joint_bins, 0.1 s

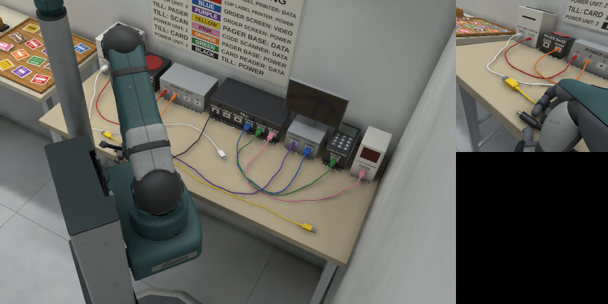R joints -85 51 135 -51 41, 67 444 846, -37 29 -88, 60 80 0, 12, tips 18 28 106, 18 67 107, 6 43 74. Torso joints 712. Base. Camera -119 -630 2039, 33 59 -74, 90 -42 6

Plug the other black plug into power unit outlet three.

128 128 128 128 128 32 128 130 128 128 126 128 128 128 128 128 128 128 128
